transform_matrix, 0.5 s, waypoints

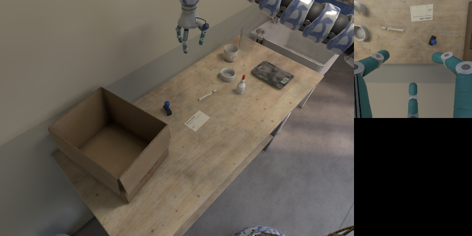R 891 -143 1280, -3 -2 -100, 51 86 -4, 83, tips 0 -55 147, 40 23 147, -40 23 147. Camera 293 519 1871, 44 -44 -78, -70 -72 1
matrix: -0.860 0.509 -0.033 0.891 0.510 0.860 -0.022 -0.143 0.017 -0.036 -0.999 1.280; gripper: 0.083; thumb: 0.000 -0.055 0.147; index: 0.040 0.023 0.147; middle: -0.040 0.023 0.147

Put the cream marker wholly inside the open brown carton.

matrix: -0.569 0.820 -0.054 0.874 0.822 0.569 -0.016 -0.204 0.018 -0.054 -0.998 1.200; gripper: 0.052; thumb: 0.000 -0.035 0.147; index: 0.027 0.015 0.147; middle: -0.027 0.015 0.147
